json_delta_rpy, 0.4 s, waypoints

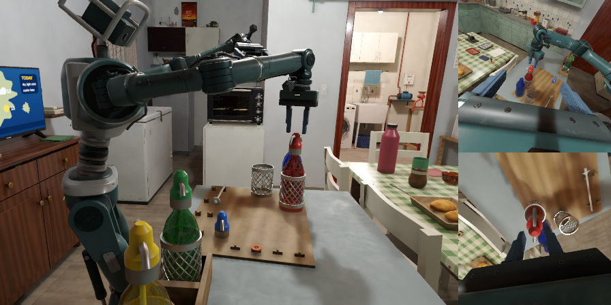R 579 -346 271, 0 0 -100, -73 68 0, 38. L 595 -9 500, -4 -93 -37, -100 4 0, 110. Base. Camera 37 -1167 421, 35 91 -23, 93 -36 2

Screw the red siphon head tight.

{"right": {"position": {"x": 1.0, "y": -0.6, "z": 2.4}, "rotation": {"roll": 0.3, "pitch": 0.4, "yaw": 49.4}}, "left": {"position": {"x": 0.2, "y": -0.2, "z": -0.3}}}
